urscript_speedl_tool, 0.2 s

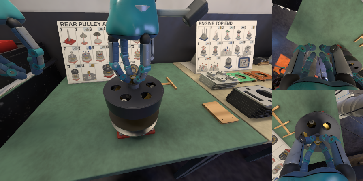R -6 98 180, 0 100 0, -85 -1 -52, 15, tips 0 -14 123, 14 0 123, 0 14 123, -14 0 122. L -226 81 175, 1 100 0, -3 0 100, 18, tips 0 15 123, 15 0 123, 0 -16 124, -15 0 123. Base. Head -9 38. Camera 269, 0 62 79, 100 0 0

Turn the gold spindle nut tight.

speedl(in_tool([0.002, -0.003, -0.004, -0.01, 0.02, -0.83]), a=5) # right
rq_move(223) # right
set_thumb([0.000, -0.051, 0.020]) # right
set_index([0.056, 0.000, 0.025]) # right
set_middle([0.000, 0.060, 0.025]) # right
set_ring([-0.050, 0.000, 0.020]) # right
speedl(in_tool([0.000, 0.000, 0.000, 0.00, 0.00, 0.00]), a=5) # left
rq_move(219) # left
set_thumb([0.000, 0.000, 0.000]) # left
set_index([0.000, 0.000, 0.000]) # left
set_middle([0.000, 0.000, 0.000]) # left
set_ring([0.000, 0.000, 0.000]) # left
set_base([0.000, 0.000, 0.00])
set_head([0.00, 0.00])
